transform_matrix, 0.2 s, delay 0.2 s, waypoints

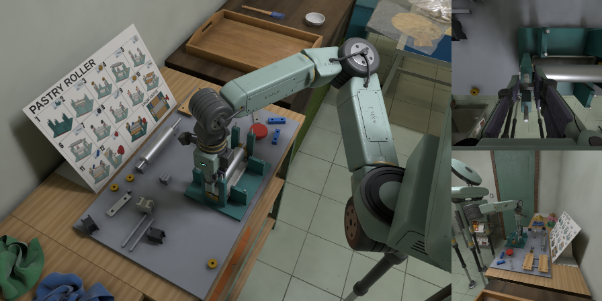R 600 8 121, 0 0 -100, 0 -100 0, 23. Camera 345 428 845, 29 -56 -77, -88 -47 0
matrix: 1.000 0.000 0.000 0.600 0.000 -1.000 0.001 0.008 0.000 -0.001 -1.000 0.121; gripper: 0.023

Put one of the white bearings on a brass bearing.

matrix: 1.000 0.000 0.002 0.600 0.000 -1.000 0.003 0.008 0.002 -0.003 -1.000 0.115; gripper: 0.013
